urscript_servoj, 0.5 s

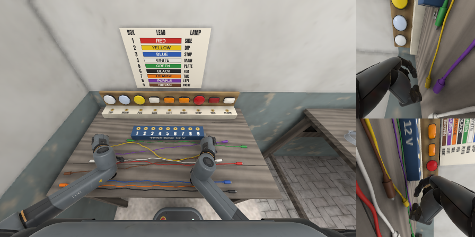R joints -16 18 -40 111 -60 -65 28, 452 -193 34, 32 -67 -67, 95 26 19, 7, tips 17 29 107, 25 62 108, 6 44 74, -13 40 66. L joints -12 58 -33 113 -30 -75 56, 448 442 39, 6 74 -67, -97 -11 -20, 8, tips 17 -29 107, 25 -64 108, 6 -44 74, -13 -40 67. Torso joints 739. Base. Head 0 49. Camera 128 0 631, 66 0 -75, 0 -100 0
servoj([-0.2808, 0.3112, -0.7003, 1.9382, -1.0470, -1.1261, 0.4872]) # right
rq_move(236) # right
set_thumb([0.017, 0.029, 0.107]) # right
set_index([0.025, 0.062, 0.108]) # right
set_middle([0.006, 0.044, 0.074]) # right
set_ring([-0.013, 0.040, 0.066]) # right
servoj([-0.2086, 1.0184, -0.5796, 1.9711, -0.5193, -1.3044, 0.9791]) # left
rq_move(233) # left
set_thumb([0.017, -0.029, 0.107]) # left
set_index([0.025, -0.064, 0.108]) # left
set_middle([0.006, -0.044, 0.074]) # left
set_ring([-0.013, -0.040, 0.067]) # left
set_torso([0.739])
set_base([0.000, 0.000, 0.0000])
set_head([0.0000, 0.8495])

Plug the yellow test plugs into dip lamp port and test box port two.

servoj([-0.2951, 0.3143, -0.7086, 1.9293, -1.0644, -1.1192, 0.5140]) # right
rq_move(250) # right
set_thumb([0.018, 0.032, 0.106]) # right
set_index([0.026, 0.061, 0.108]) # right
set_middle([0.006, 0.044, 0.073]) # right
servoj([-0.2077, 1.0084, -0.5944, 1.9544, -0.5317, -1.2933, 0.9833]) # left
rq_move(220) # left
set_thumb([0.017, -0.026, 0.108]) # left
set_index([0.026, -0.067, 0.109]) # left
set_middle([0.006, -0.044, 0.075]) # left
set_base([0.000, 0.000, -0.0003])
set_head([0.0019, 0.8501])
